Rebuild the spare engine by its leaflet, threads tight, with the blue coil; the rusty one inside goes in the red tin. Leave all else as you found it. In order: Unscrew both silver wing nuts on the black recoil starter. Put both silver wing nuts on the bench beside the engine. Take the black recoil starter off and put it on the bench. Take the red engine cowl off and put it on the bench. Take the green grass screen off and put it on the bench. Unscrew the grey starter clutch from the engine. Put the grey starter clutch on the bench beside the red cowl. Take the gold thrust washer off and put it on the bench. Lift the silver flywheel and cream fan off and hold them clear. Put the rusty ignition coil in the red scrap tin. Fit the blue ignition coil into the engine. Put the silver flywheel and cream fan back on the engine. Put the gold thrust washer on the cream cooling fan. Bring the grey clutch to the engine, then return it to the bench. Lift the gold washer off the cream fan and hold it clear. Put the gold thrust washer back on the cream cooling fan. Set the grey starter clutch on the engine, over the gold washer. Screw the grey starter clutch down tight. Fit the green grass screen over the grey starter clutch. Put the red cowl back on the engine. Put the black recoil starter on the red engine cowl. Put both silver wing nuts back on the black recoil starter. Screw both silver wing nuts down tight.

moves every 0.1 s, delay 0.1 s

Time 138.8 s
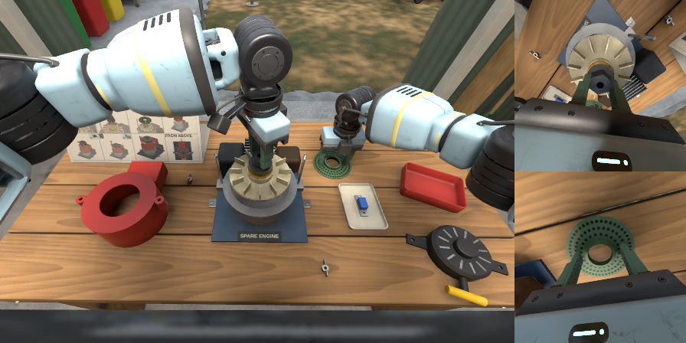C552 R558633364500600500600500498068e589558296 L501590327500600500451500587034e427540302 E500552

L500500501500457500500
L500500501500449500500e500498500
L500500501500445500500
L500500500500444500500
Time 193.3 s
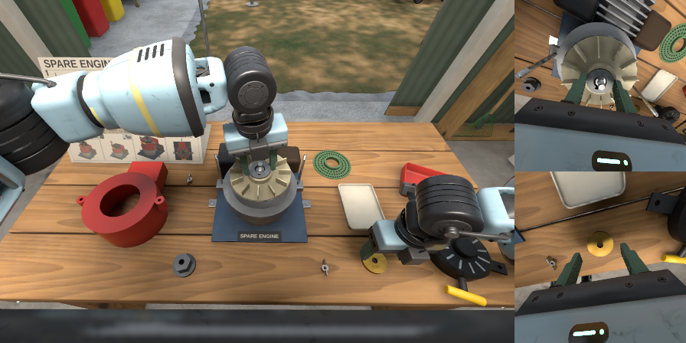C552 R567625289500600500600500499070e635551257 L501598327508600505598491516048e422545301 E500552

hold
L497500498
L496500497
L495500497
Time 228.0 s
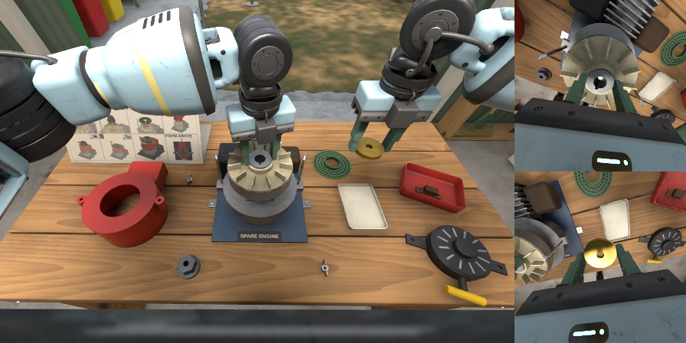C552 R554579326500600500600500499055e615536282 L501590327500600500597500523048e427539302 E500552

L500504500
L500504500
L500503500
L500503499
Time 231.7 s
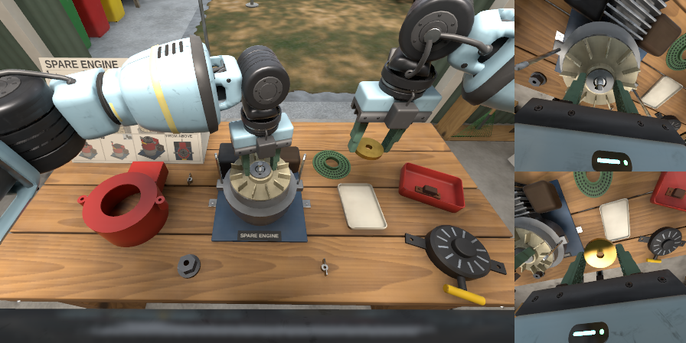C552 R554579327500600500600500499055e615536283 L501599327500600501597500523051e428544303 E500552

L500501500
hold
hold
hold
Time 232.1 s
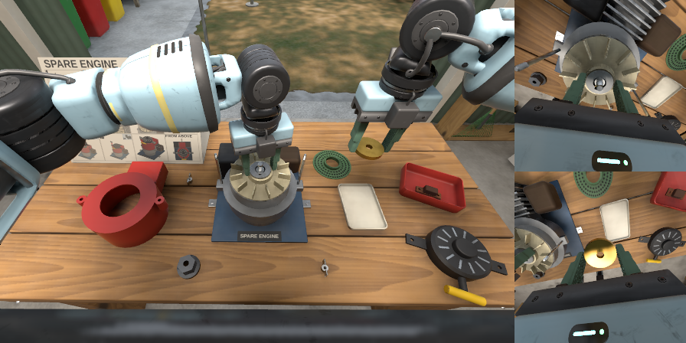C552 R554579327500600500600500499055e615536282 L501599327500600500597500523051e427544302 E500552

L499494499
R499500500 L498486498500499499500
R491500500 L494477494500497499500
R480499500 L488475487500494500497
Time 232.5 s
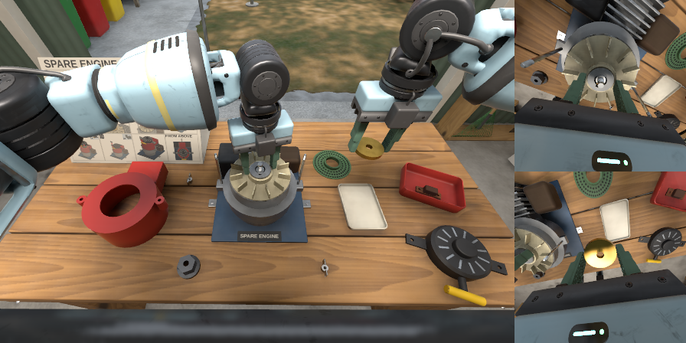C552 R554579327500600500600500499055e615536282 L501596327500600500597500524051e427543302 E500552

R465499500 L476483475500489500500
R451499501 L466494465500485500500e462496492
R442500501 L460507459500483501500e455501488
R440499501 L459517457499482501500
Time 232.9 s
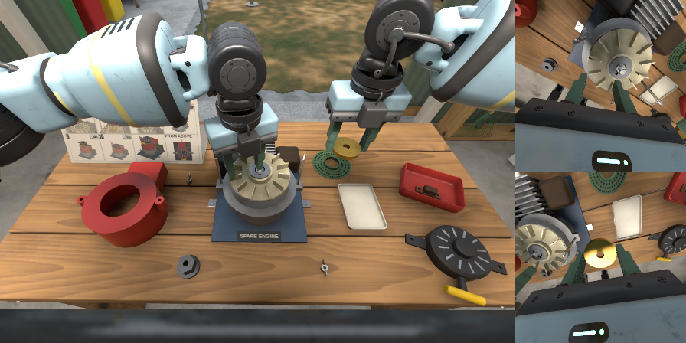C552 R536579327501600499600499499055e600535292 L489589315500600501591499541048e410540299 E500552

R440501501 L462527459499482500500
R442504501 L465535462499483500500
R448509501 L467542465499485500500
R457514500 L470545468500486500500
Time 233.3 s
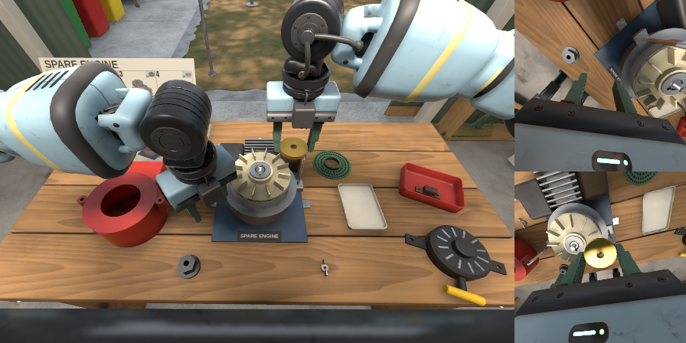C552 R511580327501600499600499499055e579536300 L473602298500600501577499563048e394548291 E500552

R472516500 L474546471500488500500e475523480
R486514500 L477543475500490501500
R496508501 L485534483499493501500
R500503500 L492524491499496500500
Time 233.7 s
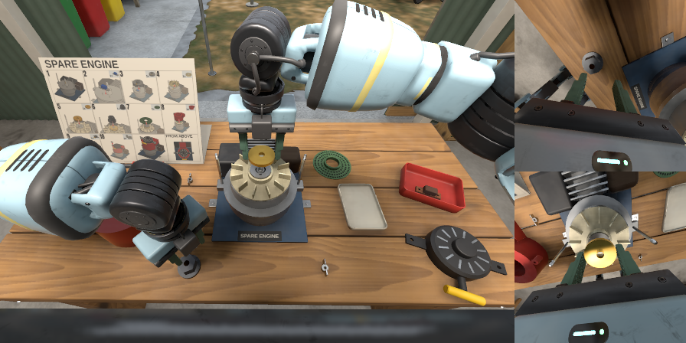C552 R500586328501600499600499498055e572538302 L463619287500600501567499575048e386556285 E500552

L497513498
L499505500
hold
L500501500
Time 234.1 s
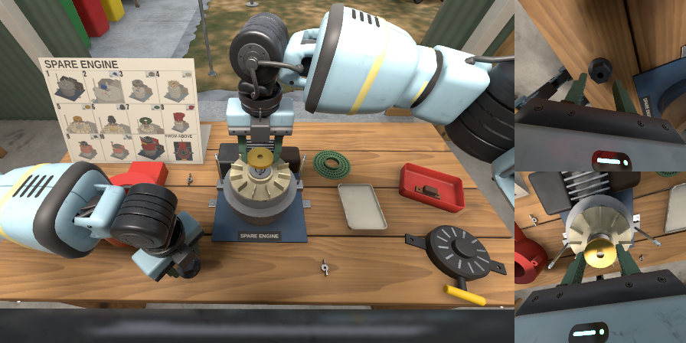C552 R500587328500600499600500499055e572539302 L461626285500600500564500577048e384560282 E500552

hold
hold
hold
R500501500
R500502501501500500500
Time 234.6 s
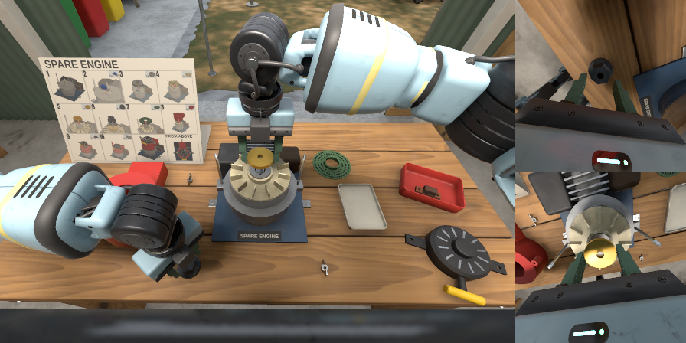C552 R500587328500600499600500499055e572539302 L461626285500600500564500577048e384560282 E500552

R500504501
R500505500
R500505499
R500505500
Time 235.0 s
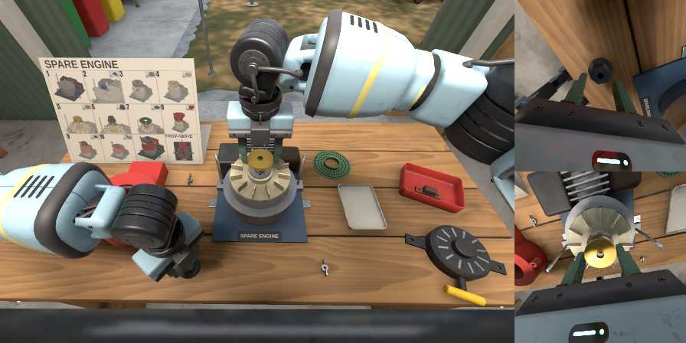C552 R500590328500600500600500499055e572540302 L461626285500600500564500577048e384560282 E500552

R500505500
R500505500
R499505500
R500505500
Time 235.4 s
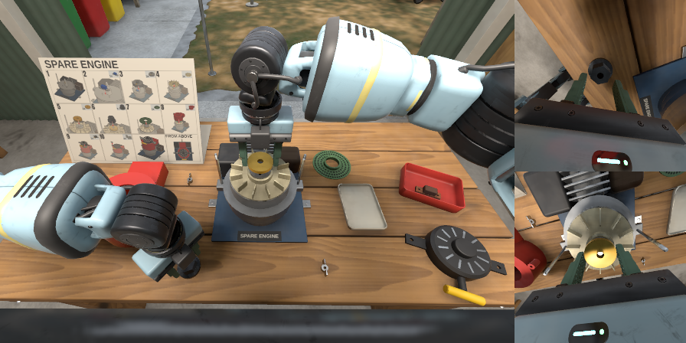C552 R500592328500600500600500498055e572541302 L461626285500600500564500577048e384560282 E500552

R500504499e501499500
R500504500e501499500
R500504500e501501500
R500505500e500502500
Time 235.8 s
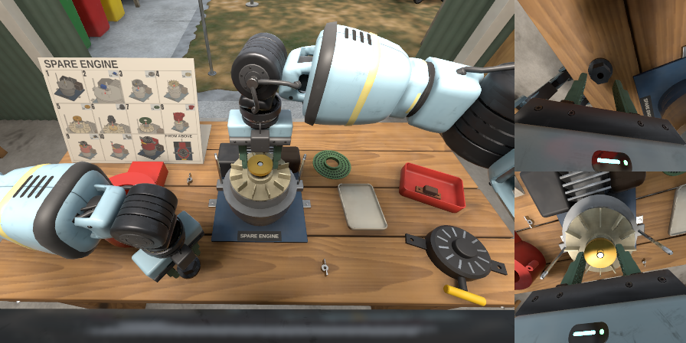C552 R500594328500600500600500498055e572541301 L461626284500600500564500577048e384560282 E500552

R500505500
R500505500
R500504499
R500502500
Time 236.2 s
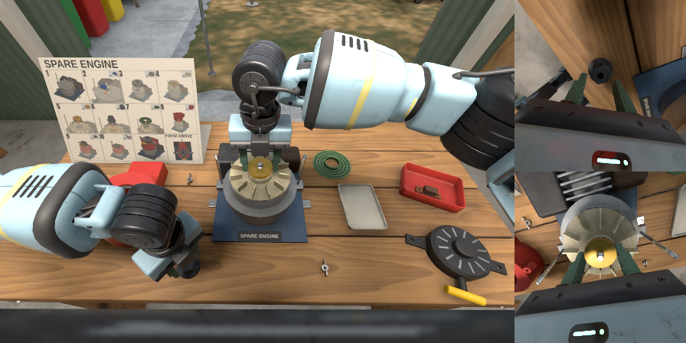C552 R500596328500600500600500498055e573542302 L461626284500600500564500577048e384560282 E500552

R500502500
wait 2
L499504501500501500500
L497510502500502500500
L497514502
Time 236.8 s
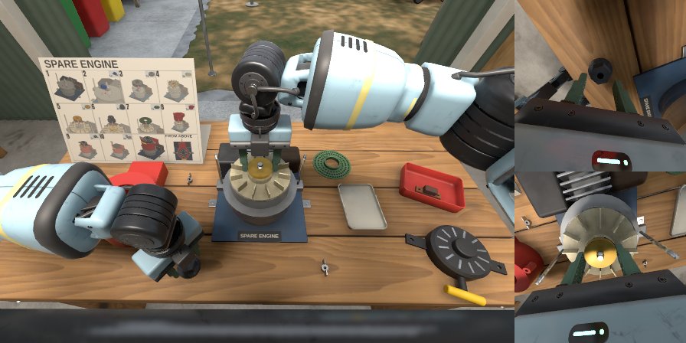C552 R500596328501600500600499498055e572542302 L461626285500600500564500576048e384560282 E500552

L498515501
L499511500
L500506500
hold
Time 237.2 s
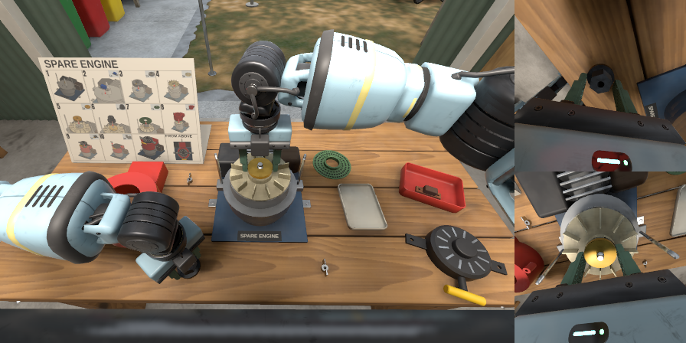C552 R500596328501600500600499498055e572542302 L460632285500600500565500576048e383563281 E500552

hold
R500502500500500501510 L500500501500500500475
R500502500500500501507
hold
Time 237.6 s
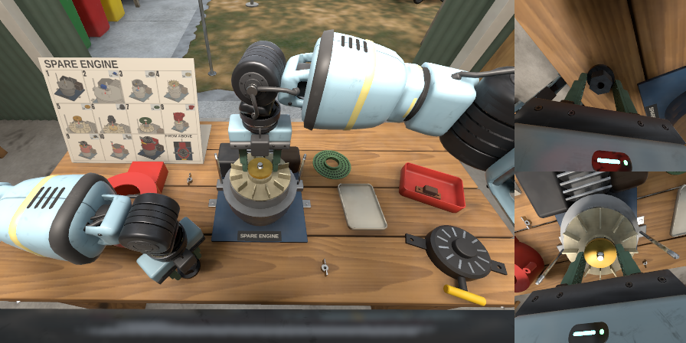C552 R500596328500600500600500498062e573542302 L460633285500600500565500576036e383564281 E500552

hold
R499501500
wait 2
R499494500 L500492500
R501486501 L502484501e501489504
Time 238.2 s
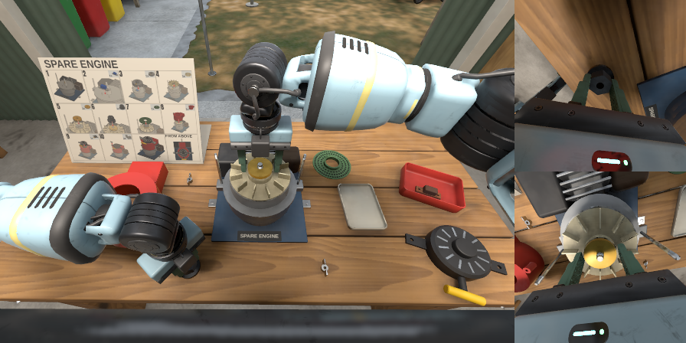C552 R500596328500600500600500498062e573542301 L460633285500600500565500576034e383563281 E500552

R506477505 L507471507501497500500e505482509
R515475509500500500506 L513459513500494500500e510480514
R529480518 L520452520500491500500e516478518
R542487526 L526451525500488500500e524476521
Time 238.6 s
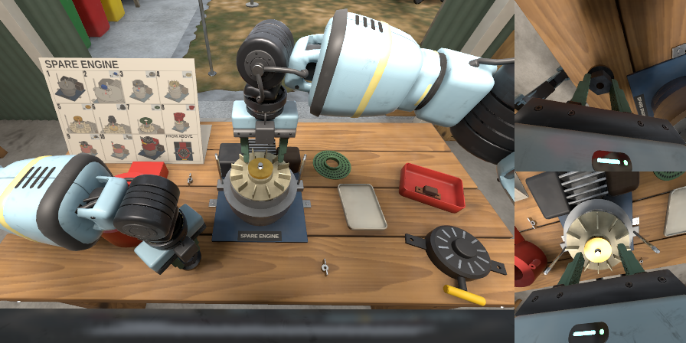C552 R505587330500600500600500499062e577537301 L464618289500600500560500580034e388555286 E500552

R549493530 L529449528500487500500e527475521
R551498531 L529450529500487500500e529475520
R551499532 L530453530500486500500e531475518
R551500532 L532457532500485500500e536476517
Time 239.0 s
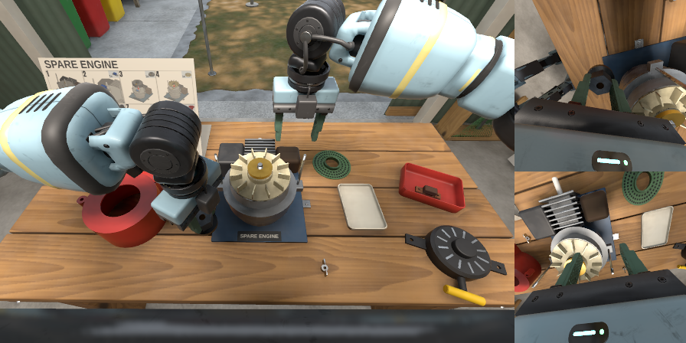C552 R525584343499600500600501499068e589537297 L476597301500600500544500590034e400544295 E500552

R549506530 L536465537500483500500e538480515
R544516527 L539475540500482500500e544486514
R535528523 L539484540501482499500e544489511
R527543517 L535494535501484499500e540494508
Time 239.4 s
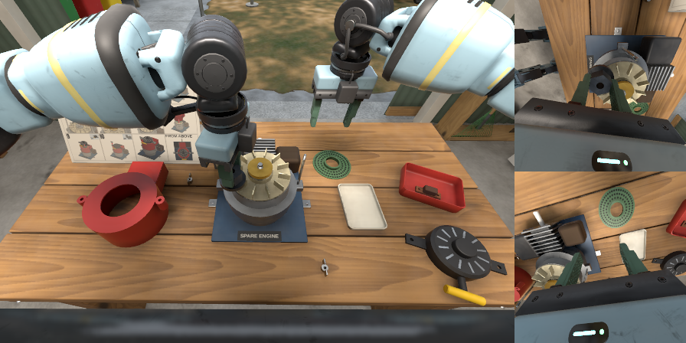C552 R545588356499600500600501499068e594540296 L492583317500600499519501598034e419537301 E500552

R522551513 L524502525501488500500
R519555511500500499500 L513507515501493500500
R515553510 L505506507
R512548508 L501504502
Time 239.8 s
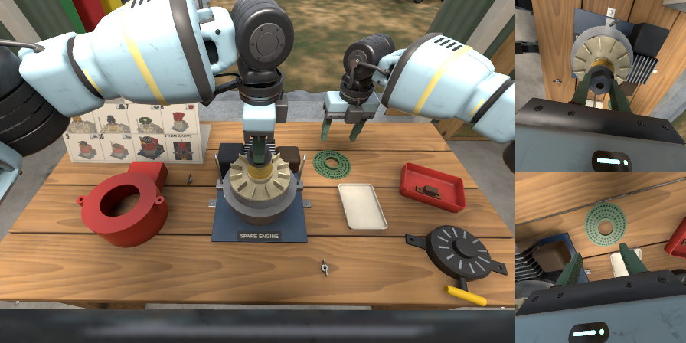C552 R555611362500600500600500499068e593551295 L501584327500600500504500600034e428537302 E500552

R508536505
R504524502
R501512501
hold
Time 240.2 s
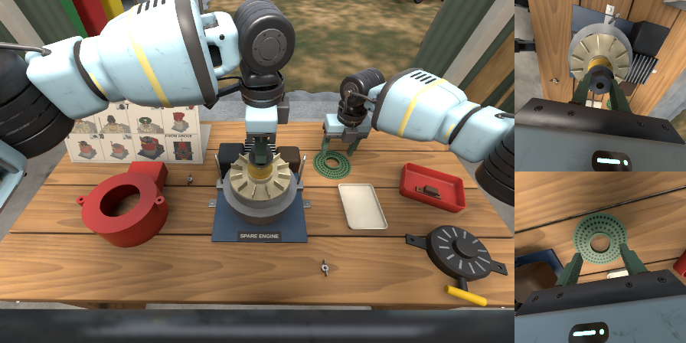C552 R558625364500600500600500499068e591557295 L501585327500600500504500600034e428537302 E500552

R500500500
hold
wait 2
L499500500
L499502500
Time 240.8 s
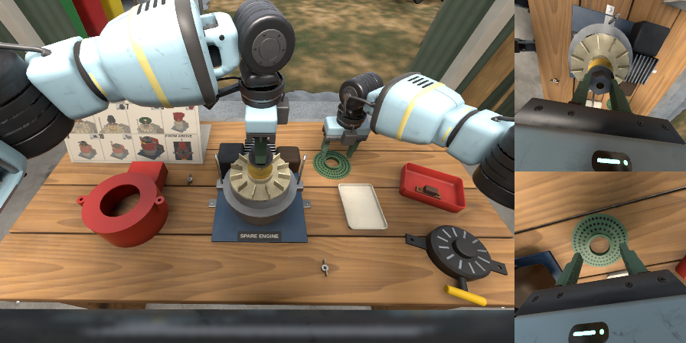C552 R558625364500600500600500499068e591557295 L501585327500600500504500600034e428537302 E500552

L499503500
L500504500
L500504500
L500505500
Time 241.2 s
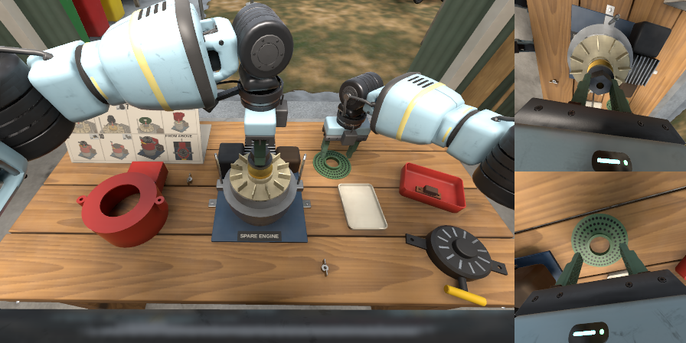C552 R558625364500600500600500499068e591557295 L501587327500600500504500600034e427538302 E500552

L500505500
L500505500
L500504500
L500504500
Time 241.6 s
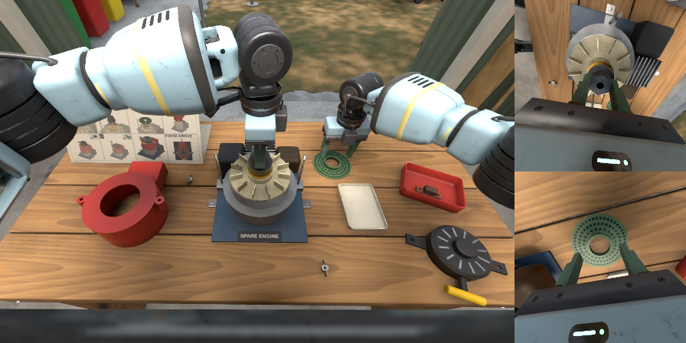C552 R558625364500600500600500499068e591557295 L501589327500600500504500600034e427539302 E500552

L500504500
hold
L500502500
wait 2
L500502500500514500500
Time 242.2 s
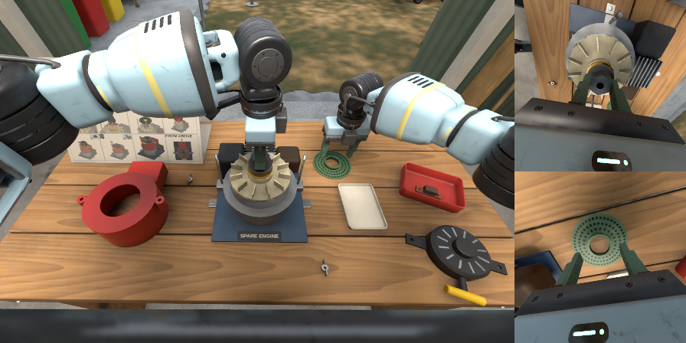C552 R558625364500600500600500498068e591557295 L501590327500600500504500600034e427540302 E500552

L500502500500531500500
L500502500500545500500e500499500
L500502500500553500500
L500502500500557500500
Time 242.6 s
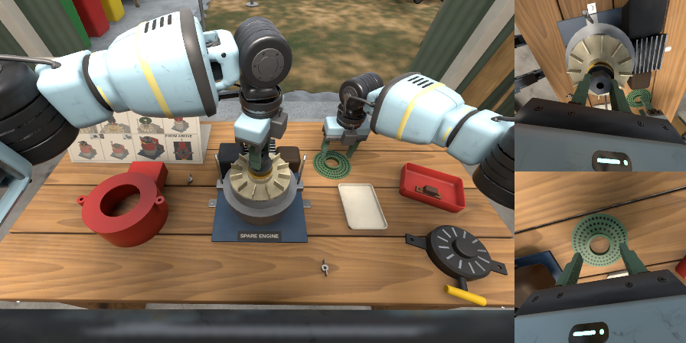C552 R558625364500600500600500499068e591557295 L501590327500600500560500580034e427540302 E500552

L500502500500558500500e500500500
L500502500500558500500
L500502500500558499500
L500502500500558499500e497500499
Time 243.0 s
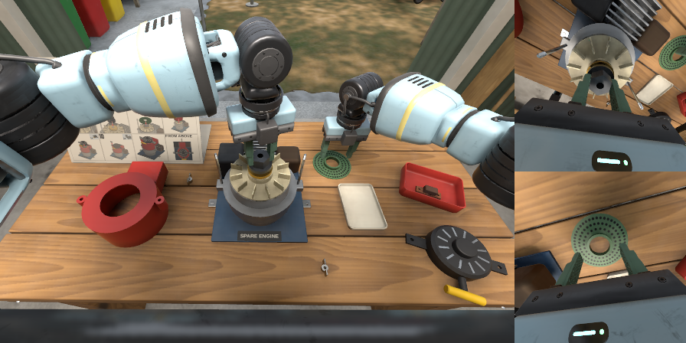C552 R558625364500600500600500499068e591557295 L501590327500600500598500518034e428540302 E500552

L499502500500558499500
L499502500500558499500
L499502500500558499500e498501500
L499502500500557499500
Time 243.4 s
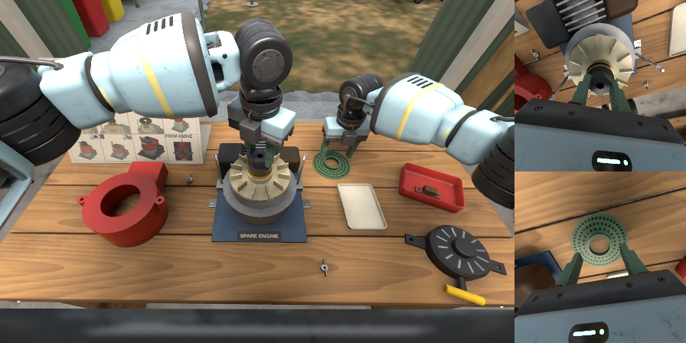C552 R558626364500600500600500499068e591557296 L501591327500600500578500437034e428541302 E500552

L499502500500557499500
L499502500500558499500e498501500
L499502500500558499500
L499502500500557499500
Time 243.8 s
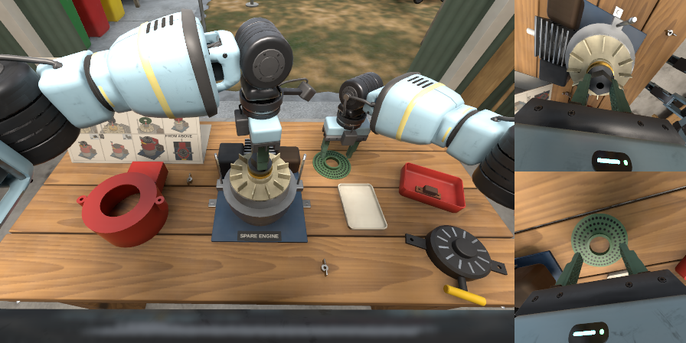C552 R558625364500600500600500499068e591557296 L501590327500600500492500400034e428540302 E500552

L499502500500558499500e499500500
L499502500500558500500
L499502500500557500500
L499502500500557500500e499501500
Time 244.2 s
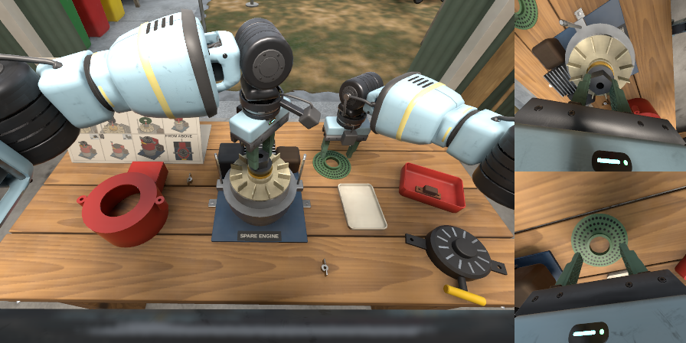C552 R558625364500600500600500498068e591557296 L501591327500600500426500432034e428540302 E500552

L499502500500558500500
L499502500500558500500
L499502500500556500500e500500500
L499502500500548500500
